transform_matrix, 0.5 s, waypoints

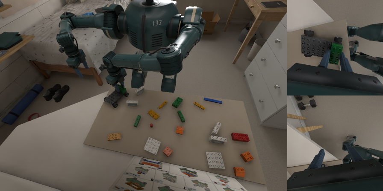R 292 -360 130, 0 0 -100, -99 -14 0, 70. L 308 -117 64, 0 0 -100, -94 33 0, 31. Base. Camera 744 225 653, -56 -25 -79, -32 95 -7
right matrix: 0.145 -0.989 0.000 0.292 -0.989 -0.145 -0.004 -0.360 0.004 0.001 -1.000 0.130; gripper: 0.070
left matrix: -0.328 -0.945 -0.004 0.308 -0.945 0.328 -0.002 -0.117 0.003 0.003 -1.000 0.064; gripper: 0.031
base: 0.000 0.000 0.000

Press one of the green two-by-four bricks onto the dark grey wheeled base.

right matrix: 0.145 -0.989 0.000 0.292 -0.989 -0.145 -0.004 -0.360 0.004 0.001 -1.000 0.131
left matrix: -0.328 -0.945 -0.004 0.307 -0.945 0.328 -0.001 -0.118 0.002 0.004 -1.000 0.048; gripper: 0.000
